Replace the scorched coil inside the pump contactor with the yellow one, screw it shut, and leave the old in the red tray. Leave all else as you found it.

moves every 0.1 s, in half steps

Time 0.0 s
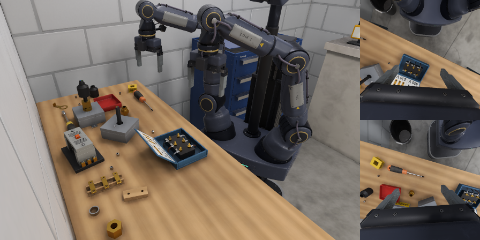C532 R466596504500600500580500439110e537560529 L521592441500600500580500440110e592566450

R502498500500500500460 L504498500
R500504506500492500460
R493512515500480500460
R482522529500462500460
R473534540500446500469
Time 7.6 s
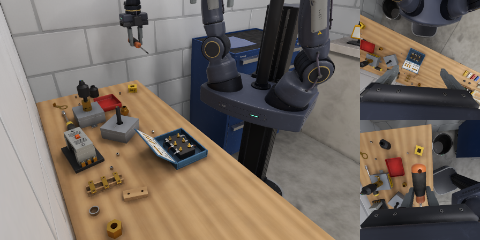C532 R451575525500600500585500553031e525495539 L521524441500600500580500440110e591498450

R504488500e500490500 Le500488500
hold
L504496500
hold
hold
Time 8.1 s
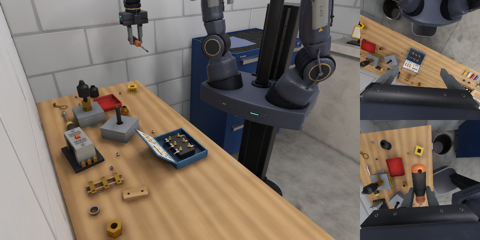C532 R451574525500600500585500553031e525493539 L521523441500600500580500440110e591497450

hold
R517498483500514496500 L511510493502514506460
R533500464499528492500 L519526483503530514460
R550500446497542488500 L528542470506546523460
R561502432497554486500 L535552465508558529500
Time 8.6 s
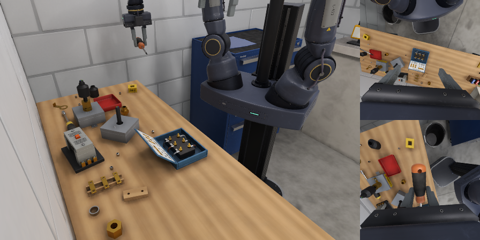C532 R458575516507600498595494530031e526493539 L525530436489599505560511421093e603494446

R564504427497558484500 L537560463508566533461
R566504421497560482500 L539564461507572535500
R566504423497560482500 L539564461503572536500
R566504423497562482500 L539564461497570540500
R566504421498562480500e502498496 L541564461493568546500
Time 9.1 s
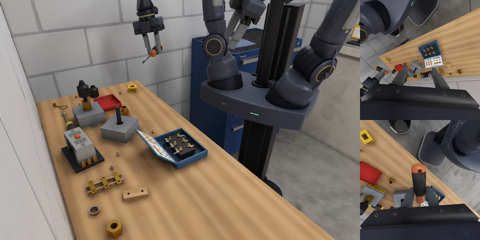C532 R476577495519597488594478474031e528493539 L535548425464590524493523403062e627494440

R566504423502560478500e494500498 L539562459490566547500
R564504425504560474500 L537558461489562545500
R564506423506558472500 L535552467489556543500
R564504423508556473500 L526540476491542533500
R564504423508558473500 L517526483494528522500
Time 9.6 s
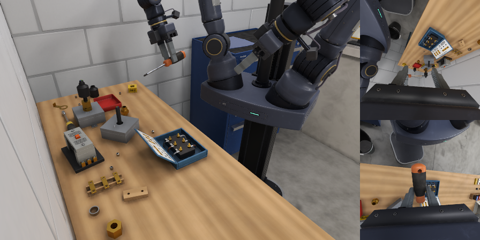C532 R493579473534592480559463429031e520495541 L543562416447576539443503418062e634496439

R564504425508558473500 L511512493497516512500
R564502425510556473500 L506502498498506504500
R564502423512556471500
R564504421514556469500
R562504420517552467500e422536472
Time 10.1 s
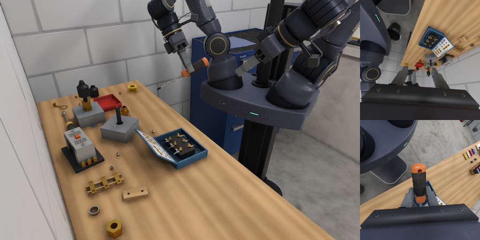C532 R511580452545584470504465407031e502502542 L544563415447575540439500420062e634496438

R564504421519552465500e429534456
R562502422519550465500e446526448
R562502424519550465500e460520441
R560504424519548467500e471518440
R558504428518546469500e479516438
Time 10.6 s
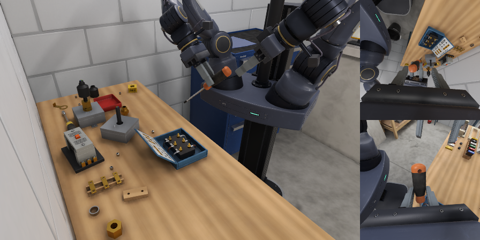C532 R528582430555574462454489412031e488509527 L544563415447575540439500420062e634496438

R544502443514538475500
R529500460509526483500
R513498481505514490500
R502498496
hold
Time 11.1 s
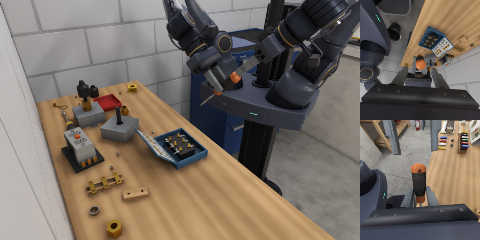C532 R533582423557570458439501420031e486510519 L544563415447575540439500420062e634496438

R500500502
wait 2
L502498504
R500500504
hold
R500498502
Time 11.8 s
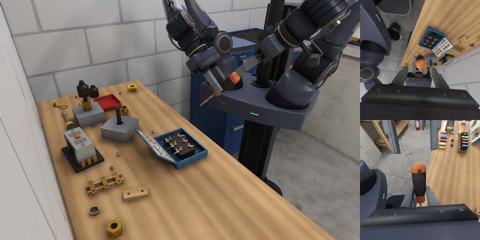C532 R533582423557570458440501420031e486510519 L544563415447575540439500420062e634496438

hold
hold
B500500498
B501499492
B502498483
B503497474
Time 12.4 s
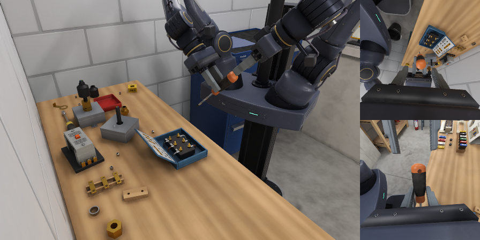C532 R530582424556571456438501422031e486510522 L541563416448575542437500422062e631496437

B504496466
B505496459
B505495451
B506494443
B507493438
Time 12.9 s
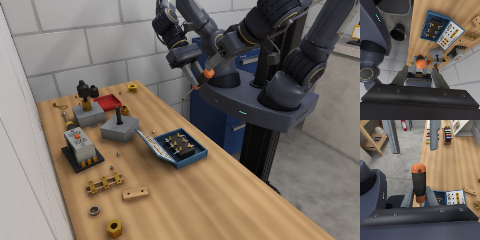C532 R514582435548570448425501433031e486510538 L523563425456575550425500434062e616496430

B508492431
B508492428
B508491423
B508491422
B508491418
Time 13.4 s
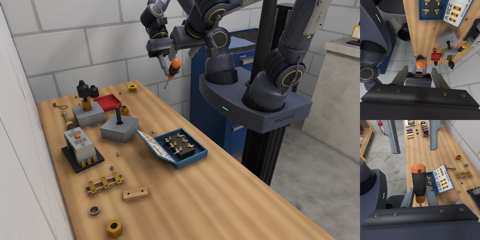C532 R491582459531570436410501457031e493510565 L497563446471575560410500457062e587496426

B509491418
B509491421
B508491421
B508491421
B508492425
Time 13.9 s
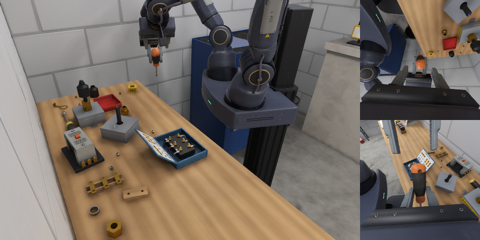C532 R474582491511570430401501486031e509510591 L476563477491575566401500486062e556496430

B508492430
B507492434
B506493442
B506495447
B505495453
